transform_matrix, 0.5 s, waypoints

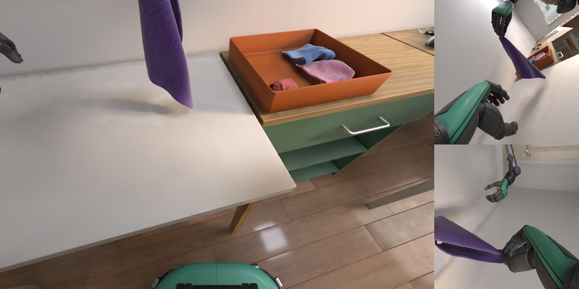R 595 99 1152, 79 18 -58, -23 97 -1, 0, tips 16 40 124, 16 57 125, 4 52 126, -13 48 122, -27 50 109. L 500 366 952, 35 -37 -86, -61 61 -51, 50, tips 15 -14 124, 21 -79 125, 4 -80 125, -13 -80 122, -27 -82 109. Base. Head 0 32. Camera 245 0 1087, 59 0 -80, 0 -100 0
right matrix: -0.566 -0.226 0.793 0.595 -0.138 0.974 0.179 0.099 -0.813 -0.008 -0.582 1.152; gripper: 0.000; thumb: 0.016 0.040 0.124; index: 0.016 0.057 0.125; middle: 0.004 0.052 0.126; ring: -0.013 0.048 0.122; little: -0.027 0.050 0.109
left matrix: -0.713 -0.609 0.348 0.500 -0.701 0.610 -0.369 0.366 0.012 -0.507 -0.862 0.952; gripper: 0.050; thumb: 0.015 -0.014 0.124; index: 0.021 -0.079 0.125; middle: 0.004 -0.080 0.125; ring: -0.013 -0.080 0.122; little: -0.027 -0.082 0.109
base: 0.000 0.000 0.000
head: -0.001 0.559

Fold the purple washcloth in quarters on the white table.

right matrix: -0.566 -0.226 0.793 0.595 -0.138 0.974 0.180 0.099 -0.813 -0.008 -0.582 1.152; thumb: 0.019 0.074 0.106; index: 0.020 0.037 0.117; middle: 0.005 0.041 0.120
left middle: 0.004 -0.079 0.126
